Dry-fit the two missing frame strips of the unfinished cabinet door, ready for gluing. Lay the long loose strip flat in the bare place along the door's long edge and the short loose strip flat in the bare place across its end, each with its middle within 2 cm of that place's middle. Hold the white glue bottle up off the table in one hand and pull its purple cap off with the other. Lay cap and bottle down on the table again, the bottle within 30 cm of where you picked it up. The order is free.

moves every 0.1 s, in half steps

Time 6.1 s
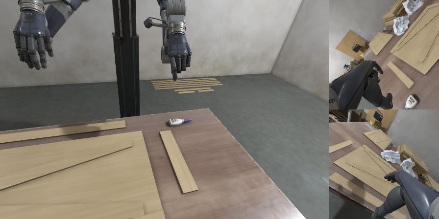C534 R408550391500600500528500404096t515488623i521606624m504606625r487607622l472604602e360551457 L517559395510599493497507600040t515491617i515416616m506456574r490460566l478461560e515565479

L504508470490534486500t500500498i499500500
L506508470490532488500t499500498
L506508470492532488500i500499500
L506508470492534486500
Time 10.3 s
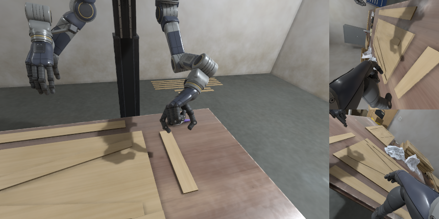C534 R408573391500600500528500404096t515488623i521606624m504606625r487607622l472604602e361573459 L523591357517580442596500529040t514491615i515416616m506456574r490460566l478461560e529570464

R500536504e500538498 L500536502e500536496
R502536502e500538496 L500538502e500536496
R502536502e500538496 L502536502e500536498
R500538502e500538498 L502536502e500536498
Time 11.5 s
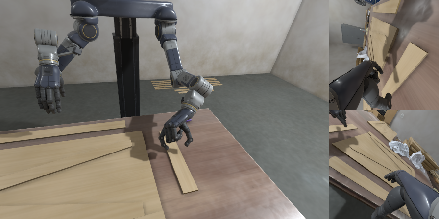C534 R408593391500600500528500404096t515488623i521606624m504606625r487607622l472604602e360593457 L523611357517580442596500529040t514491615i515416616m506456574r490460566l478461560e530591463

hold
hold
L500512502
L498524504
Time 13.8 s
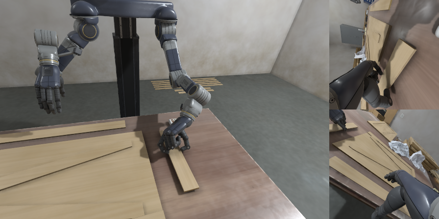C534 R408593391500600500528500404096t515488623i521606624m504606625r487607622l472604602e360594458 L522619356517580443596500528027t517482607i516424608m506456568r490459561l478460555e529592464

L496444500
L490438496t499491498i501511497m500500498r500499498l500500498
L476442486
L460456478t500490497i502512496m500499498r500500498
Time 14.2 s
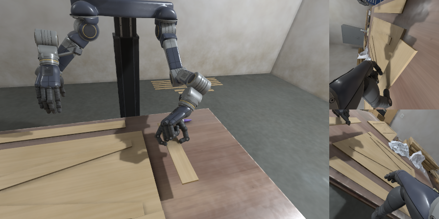C534 R408593391500600500528500404096t515488623i521606624m504606625r487607622l472604602e360594458 L518606353517580442596500528027t516482607i516424608m506456566r490458558l478460553e529588460

L442474468
L430488459t501488497i502513495m500499498l501499499
L428500459
L436508463t501487496r499499498l500499499
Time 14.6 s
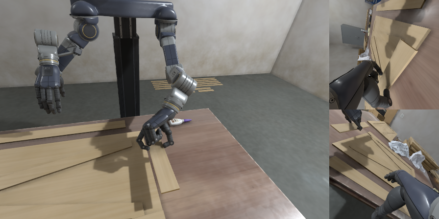C534 R408593391500600500528500404096t515488623i521606624m504606625r487607622l472604602e360594458 L505604345517580443596500528028t516482607i516424608m506455564r490458557l479459552e522581453

L452522474
L468532486
L482528494
L492518498
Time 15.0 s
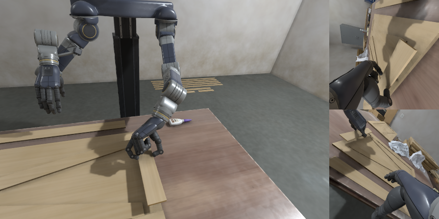C534 R408593391500600500528500404096t515488623i521606624m504606625r487607622l472604602e360594458 L497611340517580442596500528027t516482607i516424608m506455564r489457556l478458551e517578451

L498508500
hold
hold
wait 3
L502498504
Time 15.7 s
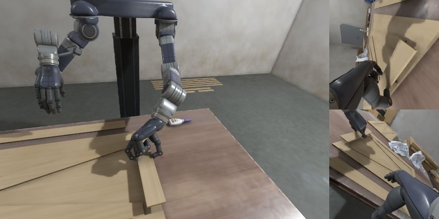C534 R408593391500600500528500404096t515488623i521606624m504606625r487607622l472604602e360594458 L496611340517580442596500528027t516482607i516424608m506455564r489457556l478458551e517578450

hold
hold
L502504504502500500500
L502510504504500502500
L500516502506500502500
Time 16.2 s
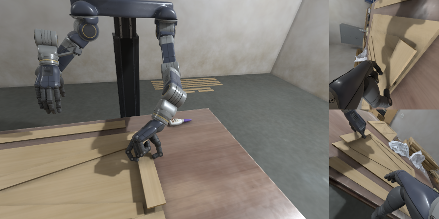C534 R408593391500600500528500404096t515488623i521606624m504606625r487607622l472604602e360594458 L497613341516581444596500528027t516482607i516424608m506455564r489457556l478458551e517577450

L500518502506500502500
L500516504
L500516504
L500512504
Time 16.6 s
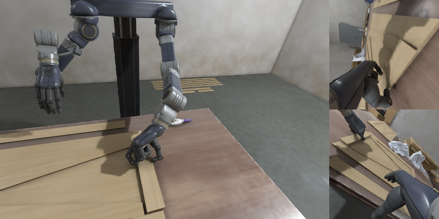C534 R408593391500600500528500404096t515488623i521606624m504606625r487607622l472604602e360594458 L496618340516583446596500528027t516482607i516424608m506455564r489457556l478458551e516576449

L500508504
L500502502
hold
L498498500
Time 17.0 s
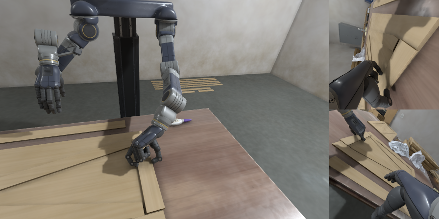C534 R408593391500600500528500404096t515488623i521606624m504606625r487607622l472604602e360594458 L496618340516583446596500528027t516482607i516424608m506455564r489457556l478458551e516576449

L498498498
L498498500
Lt500488497i503514495m500500499
L500498502
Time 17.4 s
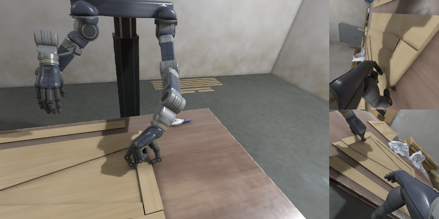C534 R408593391500600500528500404096t515488623i521606624m504606625r487607622l472604602e360594458 L496618340516583446596500528028t516482607i517424608m506455563r489457556l478458551e515574448

hold
hold
hold
L502498506t500493499i501507498
L502496508t501500500i500501500
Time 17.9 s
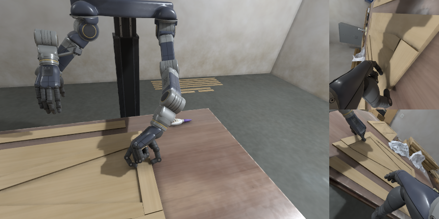C534 R408593391500600500528500404096t515488623i521606624m504606625r487607622l472604602e360594458 L496618340516583446596500528028t516482608i517424608m506455563r489457556l478458551e515574448

L500494506t500501500i500498500
L500492506t500503501i500497500
L500490506t499505503i499495502
L502492504t499506505i499494506m500501504r500501502l500501501
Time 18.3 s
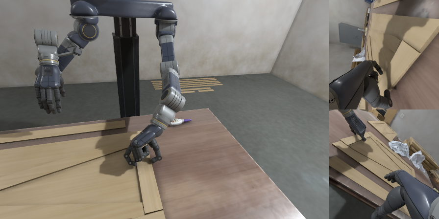C534 R408593391500600500528500404096t515488623i521606624m504606625r487607622l472604602e360594458 L495617340516583446596500528031t516484608i517422608m506455563r489457556l478458551e515575449

L500484502t499504504m500502507r500500504l501502505
L500472504i499498503m500502507r500501504l501501503
L502456504m500500506r500502506l500500502
L502448502i499501500m500499504l501502503
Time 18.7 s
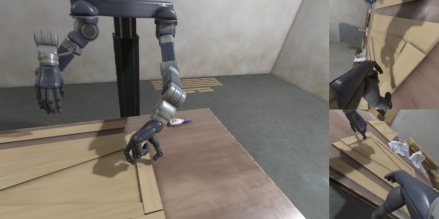C534 R408593391500600500528500404096t515488623i521606624m504606625r487607622l472604602e360594458 L495613340516583446596500528037t515489613i516417614m506457570r490458560l478460555e516575449

L500448502m500499503r500501504l501502503
L500458504m500500502l501501503
L502476504r500500502
hold
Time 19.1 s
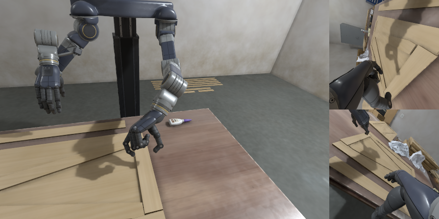C534 R408593391500600500528500404096t515488623i521606624m504606625r487607622l472604602e360594458 L495603340516583446596500528037t515489613i515417614m506456574r490460565l479462558e517572448

L502498502l500499501
hold
hold
Ri499500500m500493500r500499500 L500498504
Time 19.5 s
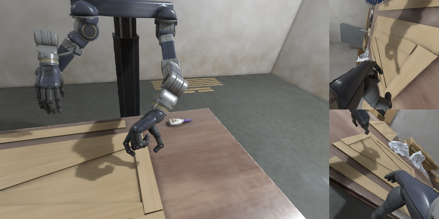C534 R408593391500600500528500404096t515488623i521606624m504606625r487607622l472604602e360594458 L496603340516583446596500528037t515489613i515417614m506457574r490460566l478461559e517572448

Ri497500500m500467494r500480501l501492504
Ri495500500m501445473r501448487l503463506
Rm502451457r502438457l507439486
Ri497500500m502474462r502461448l506449460
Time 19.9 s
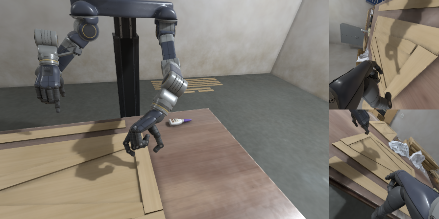C534 R408593391500600500528500404073t515488623i516604624m505547590r489543592l477550599e360594458 L495603340516583446596500528037t515489613i515417614m506457574r490460566l478461559e517572448

Rm501493480r502488463l504476457
Rm500498493r501499488l500497473
Rm500500495r500500498l500500490
Rt500504501i500492501m500500496r500500497l500500495 L502498504t500497496i501504494
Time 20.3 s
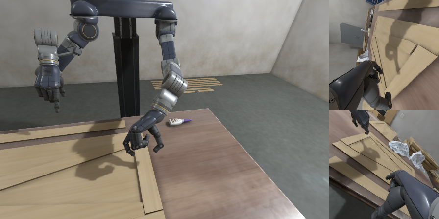C534 R408593391500600500528500404071t515488623i515605624m506544576r490540569l479539561e360594458 L495603340516583446596500528037t515489613i515418614m506457574r490460566l478461559e517572448

R498500498t500512501i500484500 L510492514498498504500t502488493i502512493
R494502496t500513501i500485496 L522484528494492508500i502511495
R490502492t500511498i500490492 L536474546492486514500t501496499i500498500
R486504488t500510493i500495493 L547466564490484518500t500498499i500503499m500500499r500500499l501500499
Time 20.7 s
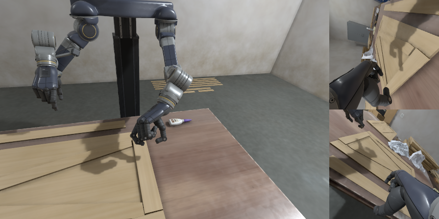C534 R406594389500600500528500404046t515504623i515585619m506544575r490540566l478539559e360594458 L501599348513581443593509535023t517479607i516425608m506457574r490460566l478461559e520582453

R484506484t500506493 L555464572486480522500i500503500m499500500r501500500l501500500
R482506482t500503494 L557466574486478524500t500498499m500500501
R480506482 L555476570486478524500i500501500m500500501
R482506482t498501498 L551488566486478524500t501494499i501506498m500500498r499500498l500500499
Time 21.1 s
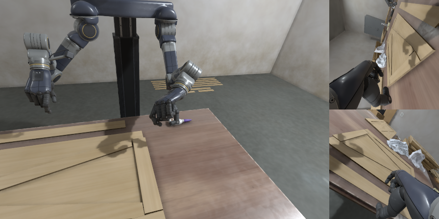C534 R402595385500600501528500404040t515509616i515584617m506544575r490540566l478539559e360594458 L513592363509576436583530547018t517477606i517430608m506457575r491460566l479461559e524598469

R482506480t500501499 L547496562486476524500t500501500i500502499m500500499r499500500l500500501
R482506482 L546502560486476524500t500500501i500499500l500500501
R482506484 L546504560486478524500t500501501m500500501r500500501
R482508484 L546504560484478524500
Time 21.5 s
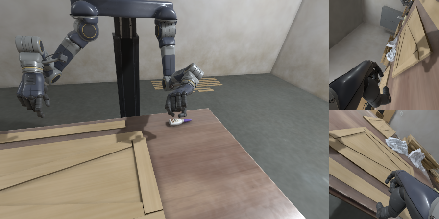C534 R398597380500600500528500404039t515510615i515584617m506544575r490540566l478539559e360593458 L523592376508570429566550556017t517475607i517431607m506457574r490460566l479461560e521609485

R486512486 L546506560484478524500
R490514490 L546506558486478524500
R492518494 L546504558486478524500
R494520494 L544504558486478524500
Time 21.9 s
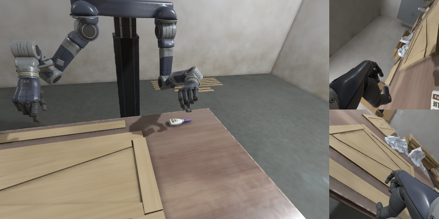C534 R395601378500600500528500404039t515510615i515584617m506544575r490540566l478539559e360594459 L533593389508563422545567559017t517475607i517430607m506457574r490460566l479461560e514615501

R494520494 L544506560486478524500
R494520496 L544506560486478524500
R496520496e500506510 L544504558484476524500
R494520496 L544504558484478524500
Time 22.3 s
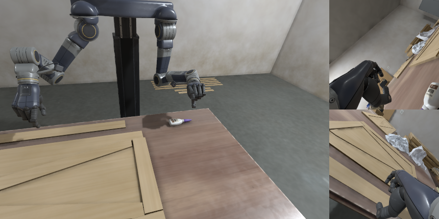C534 R394606376500600500528500404039t515510615i515584617m506544575r490540566l478539559e361596461 L543594402511555417521580556017t517475607i517430607m506457574r490460566l479461560e507617516

R494520494 L546506558486478524500
R494520494 L544504558486478524500
R494520496 L542504556486478524500
R496518498 L540504552486480522500
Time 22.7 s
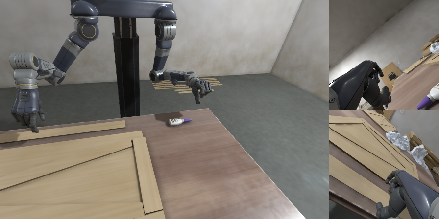C534 R393611375500600500528500404039t515510615i515584617m506544575r490540566l478539559e362597463 L553595414516548414496588548017t517475607i517430607m506457574r490460566l479461560e500616527

R498512498 L530504540490484516500
R498508498 L520502526494490510500
L510502512496496506500
L504500504498498502500
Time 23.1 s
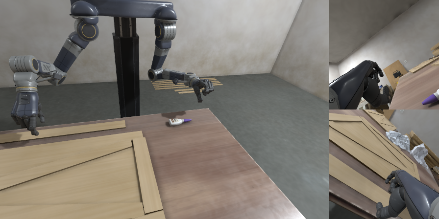C534 R392613374500600500528500404039t515510615i515584617m506544575r490540566l478539559e363598463 L557596419518545413487589544017t517475607i517430607m506457574r490460566l479461560e497615531

hold
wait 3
L498500502
hold
hold
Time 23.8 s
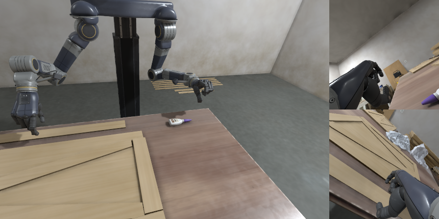C534 R392613374500600500528500404039t515510615i515584617m506544575r490540566l478539559e363598463 L556596419519545413487589544017t517475607i517430607m506457574r490460566l479461560e496615531

R502498504
hold
R500498502
R500502502
